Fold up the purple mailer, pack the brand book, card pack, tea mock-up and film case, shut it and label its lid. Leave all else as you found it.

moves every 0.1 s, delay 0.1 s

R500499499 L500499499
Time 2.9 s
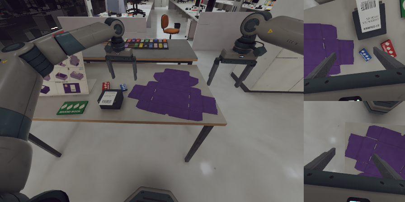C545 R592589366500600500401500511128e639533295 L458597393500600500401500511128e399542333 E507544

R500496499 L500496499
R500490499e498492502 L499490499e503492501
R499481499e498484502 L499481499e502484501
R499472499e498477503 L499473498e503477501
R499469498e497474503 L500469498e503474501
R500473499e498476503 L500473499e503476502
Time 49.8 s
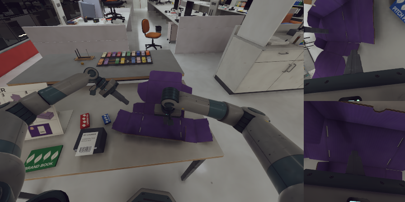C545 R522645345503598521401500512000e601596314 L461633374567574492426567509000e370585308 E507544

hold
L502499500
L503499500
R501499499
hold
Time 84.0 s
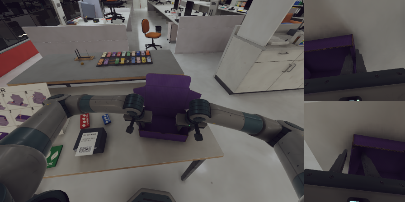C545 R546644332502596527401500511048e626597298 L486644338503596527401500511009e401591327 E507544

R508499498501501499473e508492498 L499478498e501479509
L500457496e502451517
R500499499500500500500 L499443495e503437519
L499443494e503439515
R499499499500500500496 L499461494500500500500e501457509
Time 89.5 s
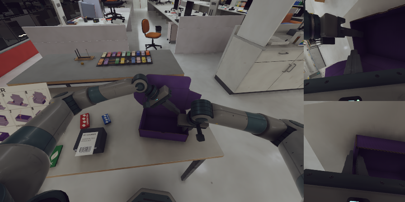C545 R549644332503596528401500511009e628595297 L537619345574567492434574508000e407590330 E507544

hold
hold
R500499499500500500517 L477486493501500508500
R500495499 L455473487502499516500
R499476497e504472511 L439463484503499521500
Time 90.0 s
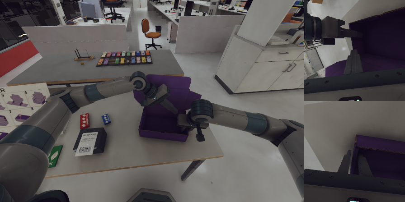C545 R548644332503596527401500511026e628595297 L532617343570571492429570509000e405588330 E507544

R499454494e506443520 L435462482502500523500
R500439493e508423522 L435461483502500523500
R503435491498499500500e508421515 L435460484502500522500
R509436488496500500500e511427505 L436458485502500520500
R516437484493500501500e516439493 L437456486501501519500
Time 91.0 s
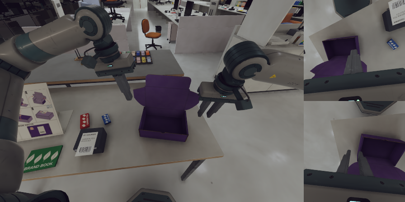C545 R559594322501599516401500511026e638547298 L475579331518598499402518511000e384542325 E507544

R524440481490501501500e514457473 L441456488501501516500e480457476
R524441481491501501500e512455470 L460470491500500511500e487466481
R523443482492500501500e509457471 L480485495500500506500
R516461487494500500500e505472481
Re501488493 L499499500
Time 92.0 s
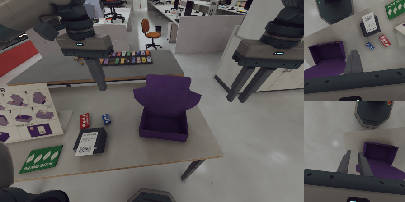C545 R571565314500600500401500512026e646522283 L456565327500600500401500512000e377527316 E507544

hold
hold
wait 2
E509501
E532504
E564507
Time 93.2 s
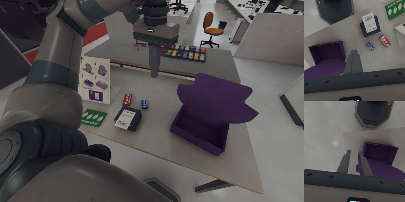C548 R603564274500600500417500555026e656521212 L508564338500600500417500556000e432525364 E534547

hold
hold
hold
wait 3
B499506507
B496517519
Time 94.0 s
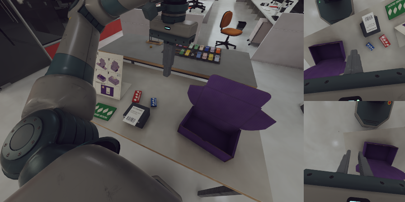C548 R606564267500600500421500561026e655520202 L515564337500600500421500561000e442525369 E538548

B492529533
B488540545
B485549556
B483555564
B482559568
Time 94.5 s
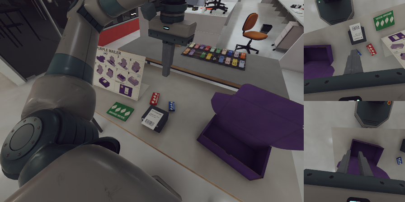C548 R605564267500600500421500561026e651520208 L514564337500600500421500561000e433525369 E538548

B481560569
B482557567
B484552563
B486546554
B489537543
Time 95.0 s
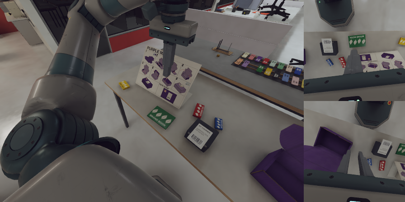C549 R606564267501600500421501561026e655520201 L515564337501600500421501561000e443525368 E538548

B493526530
B497513516
R504501497
hold
hold
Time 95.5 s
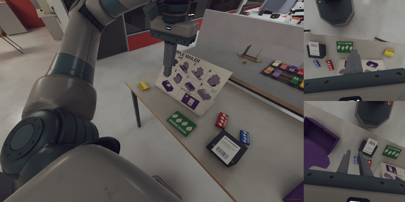C548 R607564267501600500421501561026e656521201 L516564337501600500421501561000e444525368 E538548

hold
hold
hold
hold
hold
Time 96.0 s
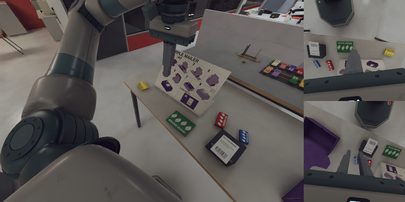C548 R606564267500600500421500561026e655520202 L515564337500600500421500561000e442525368 E538548

R487514514500511500540 L492515518500492500540e478499496
R473528529500521500540 L484532539500484500540e459503493
R462538540500528500540 L477543554500479500540
R460539543500530500540 L475546557500478499540
R461540542501530500540 L477546556500477499538
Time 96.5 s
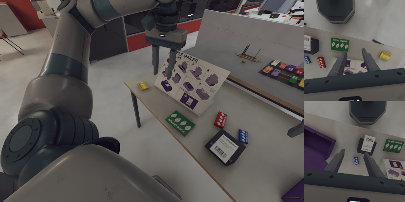C548 R599572275500600499435501576070e653520213 L511573348500600500412500548052e431527367 E538548

R463540541501530500526e484504556 L478545554501477500500
R463540540501530500500 L478545554501477500500
R463540540501530500500 L478545554501478500500
R462540541502530500500 L477546555501478500500
R462541541502530501500 L478545555502478500500e486518496
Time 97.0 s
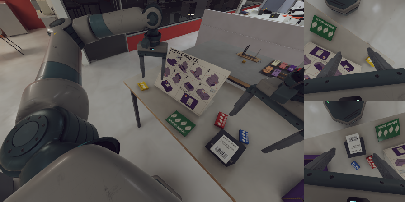C548 R582591294501600499478502598128e645522239 L501594374500600499401501514090e417540364 E538548

R463540541502531501500 L478545555502477500500e492518498
R464540541501531501500 L479544554502477500500e497519500
R463540541501530500500 L478545554501477500500
R463540541501530500500 L478545555501477500500
R463540541502530500500 L478545555501478500500
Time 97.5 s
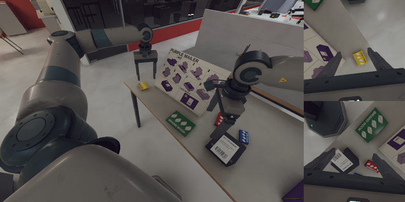C548 R564610313500600499526501597128e631531263 L490615399500600499402500479090e413549363 E538548

R463540541502530500500e460524541 L480542552502479500500
R464540541502530500500 L486528535502485500500
R465537539502528500500 L494512516
R476525526502520500500
R489511512
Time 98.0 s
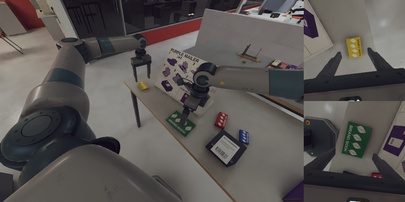C549 R548628331500600499567500574128e613541281 L482631417500600499412500453090e416555364 E538548

hold
hold
R500499499
R499501499 L500502499
R499513499 L500513499
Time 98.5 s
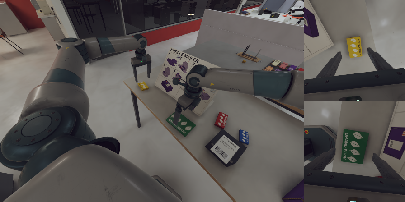C548 R545631335500600500573500568128e609544283 L483631418500600500412500453090e416555364 E538548

R499526498500500501500 L500526499
R499535498 L500535498e508511503
R500536499 L500536498
R500530499 L499529498
R499520498 L499520498
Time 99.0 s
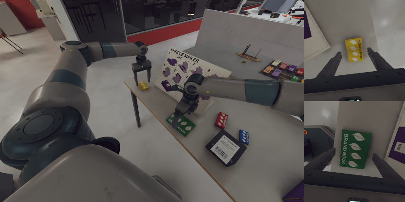C549 R544643335500600500573500568128e609551284 L483643418500600500412500453090e418558364 E538548

R499510498 L500510499
hold
hold
hold
hold
hold
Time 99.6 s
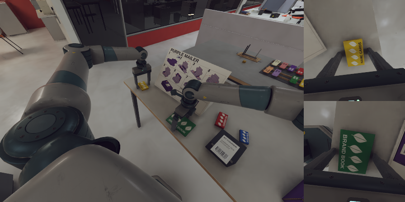C549 R544648335500600500573500568128e608555284 L482649418500600500412500453090e418560365 E538548

L500498498
R501498499 L500497498
hold
hold
R500499499
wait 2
R500499499500500500467 L500499499500500500460
L500499499500500500460
L500499499500500500460
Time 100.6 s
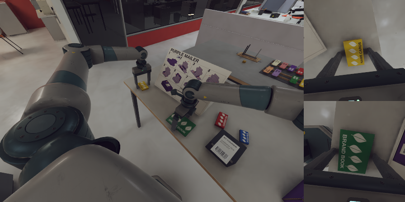C549 R544648335500600500573500568128e608555284 L482648418500600500412500453090e418560364 E538548

L500498499500500500487
hold
hold
hold
hold
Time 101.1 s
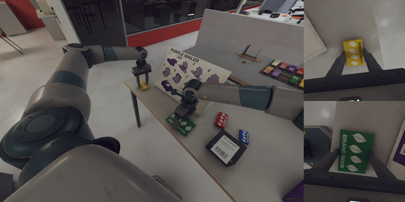C549 R544648335499600500573501568104e608555284 L482648418500600500412500453057e418560365 E538548

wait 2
R500491499 L500490498
R501479498 L501479498
R503458495500498500500 L502458495500502500500
R508442489500494500500 L504442489500504500500
R519437478500485500500 L510438474500510500500
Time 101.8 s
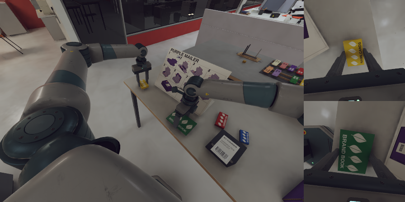C549 R545642334500600500573500569104e610551283 L483642417500600500411500454057e417558364 E538548

R531443465500476500500e535464470 L515443460500516501500e493480499
R539451457500470500500e541467462 L520450450500520501500e497481497
R542454454499467500500 L522452446499521501500
R542455453499467500500 L522454445499522500500
R541454453499466500500 L521454445499522500500
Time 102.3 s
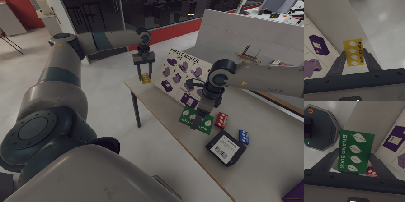C548 R558617321499600501543499590104e626534270 L490617401500600501403500476057e413549363 E538548

R541454453499467499500 L521455444499522500500
R542455453499467499500 L522454444499522501500
R542455453499467499500e530483443 L523454444499522501500e519479506
R542455453499466500500e527486441 L523454444499522501500
R542454453499466500500e524488440 L522454444499522500500
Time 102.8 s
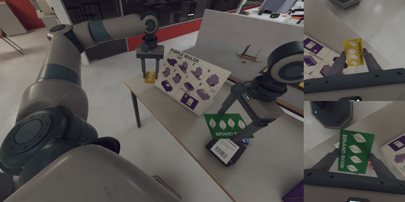C548 R577596300500600501492499600104e643525245 L500596377500600501401500510057e417542364 E538548

R542454453499467500500e522492439 L522454444498523500500
R542455453499467499500e518495441 L522454444498523500500
R542455453499467499500e515497441 L522454444499522501500
R542455453499466499500e512499442 L523454444499522500500
R540457455499468500500e509501447 L521456447499521500500
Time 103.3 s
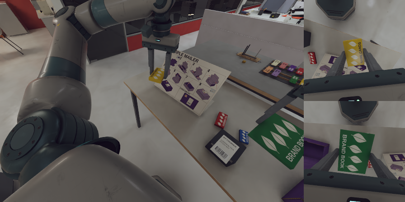C548 R596575280499600501442499582104e652521217 L510575352500600501410500544057e429529367 E538548

R527471468499478500500e505502465 L514470463499515500500
L507485481
R502496497
hold
hold
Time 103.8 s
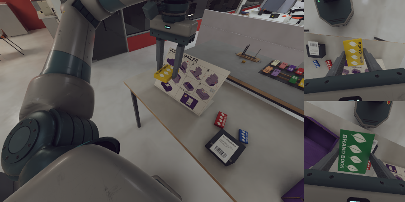C548 R607564269499600500421499561104e654521203 L515564339500600501421500561057e439521367 E538548

hold
hold
L500499498
R499500498 L499500498
hold
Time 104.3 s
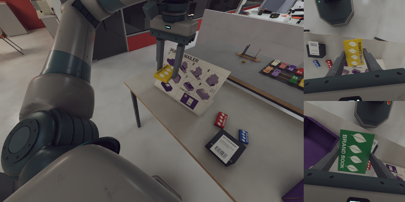C548 R607564268499600500421500561104e655521202 L516564338500600500421500561057e439521367 E538548

hold
hold
E497500
E481498
E452494
E421491
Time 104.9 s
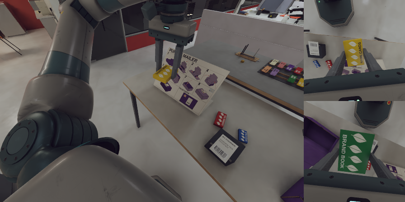C548 R606564270499600500419500559104e655521205 L513564338500600500420500559057e437521365 E537548

E402489
E403489
E425491
L500499499
hold
